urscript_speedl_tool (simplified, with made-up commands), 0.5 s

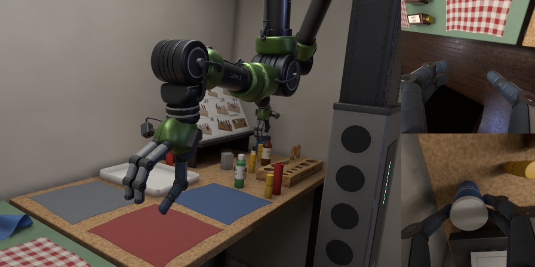R 327 327 1725, 0 100 0, -59 0 -80, 42, tips 0 -30 145, 12 30 147, -12 29 146. L -69 223 559, -32 86 -40, 53 52 67, 60, tips 0 39 145, 12 -38 146, -12 -38 146. Base. Camera 1226, 1 19 98, 100 -6 0

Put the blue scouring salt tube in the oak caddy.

right: speedl(in_tool([-0.001, -0.001, -0.142, 0.00, 0.00, 0.00]), a=5)
right: rq_move(201)
right: set_thumb([0.000, 0.000, 0.000])
right: set_index([0.000, 0.000, 0.000])
right: set_middle([0.000, 0.000, 0.000])
left: speedl(in_tool([0.000, 0.000, 0.000, 0.00, 0.00, 0.00]), a=5)
left: rq_move(132)
left: set_thumb([0.000, 0.000, 0.000])
left: set_index([0.000, 0.000, 0.000])
left: set_middle([0.000, 0.000, 0.000])
set_base([0.000, 0.000, 0.000])
